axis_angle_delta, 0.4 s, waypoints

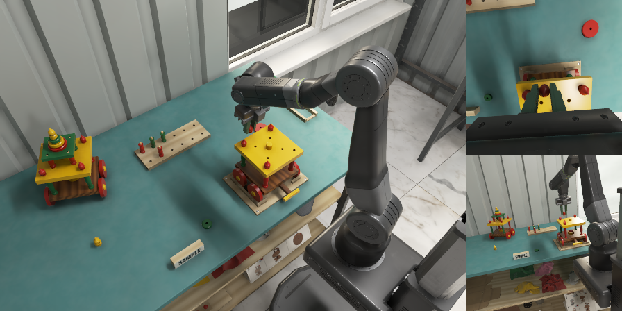R 539 28 224, 11 -1 -99, -6 -100 0, 19. Base. Camera -104 663 1131, 49 -43 -76, -66 -75 0

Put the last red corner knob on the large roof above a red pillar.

position: -12.8 -6.5 2.2; rotation: -0.51 0.86 -0.03 0.4; gripper: 0.9
base: 0.0 0.0 0.0
